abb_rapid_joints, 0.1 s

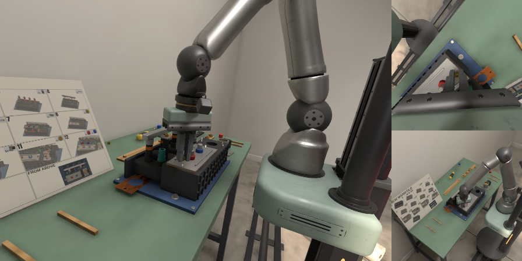R joints -9 16 35 130 -15 38 -84, 323 240 120, 1 -1 -100, 65 76 0, 9. Torso joints 544. Base. Camera 135 655 311, 35 -90 -26, -91 -39 12
MoveAbsJ [-8.6,15.5,35.4,129.7,-15.5,38.4,-84.4], vmax, fine, tool0;
g_MoveTo 9.0;
Set_torso [544.4];
Set_base [0.0,0.0,0.0];

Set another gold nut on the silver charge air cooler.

MoveAbsJ [-9.2,16.5,34.8,130.2,-16.5,37.3,-83.4], vmax, fine, tool0;
g_MoveTo 0.0;
